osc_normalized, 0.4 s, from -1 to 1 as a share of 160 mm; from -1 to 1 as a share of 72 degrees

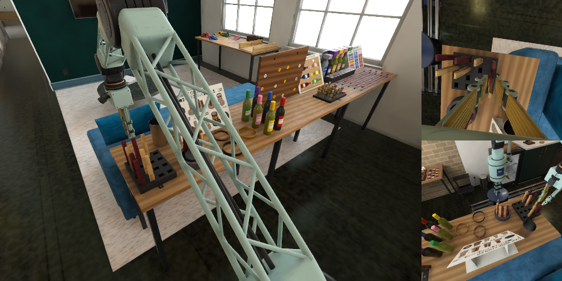R 992 -19 223, -1 -1 -100, 100 1 -1, 26. Base. Camera 51 159 810, 65 -47 -59, -59 -81 0

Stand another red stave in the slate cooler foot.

[0.003, 0.015, -0.210, 0.000, 0.000, 0.000, 0.71, 0.000, 0.000, 0.000]
